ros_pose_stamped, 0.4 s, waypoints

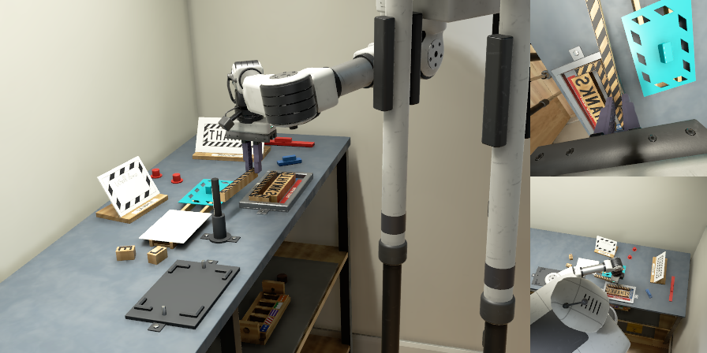R 516 247 73, 0 1 -100, 84 54 0, 13. Base. Camera -885 1020 681, 81 -46 -37, -52 -85 -6
pose: {position: {x: 0.5165, y: 0.2472, z: 0.0727}, orientation: {x: -0.479, y: -0.878, z: -0.003, w: 0.002}}
gripper: {position: 0.0128}
base: {forward: 0.0000, left: 0.0000, turn_left: 0.000}

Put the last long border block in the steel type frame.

pose: {position: {x: 0.5174, y: 0.1319, z: 0.0726}, orientation: {x: -0.438, y: -0.899, z: -0.001, w: 0.002}}
gripper: {position: 0.0000}
base: {forward: -0.0002, left: 0.0000, turn_left: 0.000}
